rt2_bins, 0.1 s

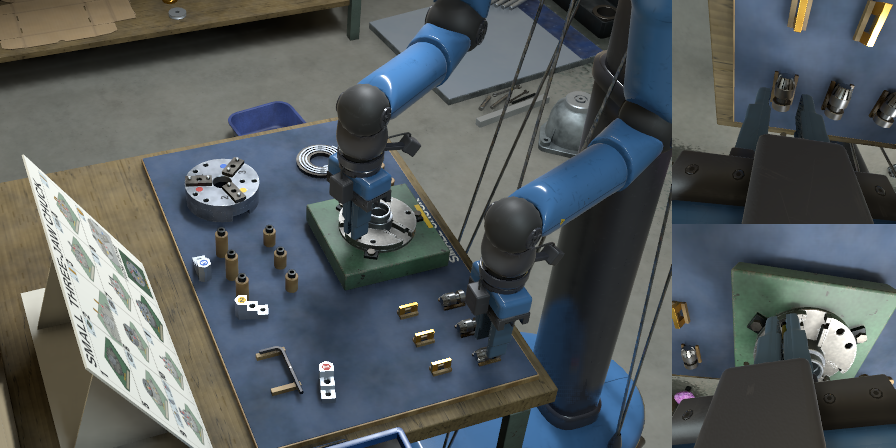R 402 52 91, 0 0 -100, 33 -95 0, 7. L 288 304 51, 0 0 -100, 0 -100 0, 28. Base. Camera 933 1249 1250, -29 -69 -66, -93 35 4

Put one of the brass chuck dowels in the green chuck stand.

0 128 128 126 128 128 128 255 128 128 128 128 128 128 180 128 128 128
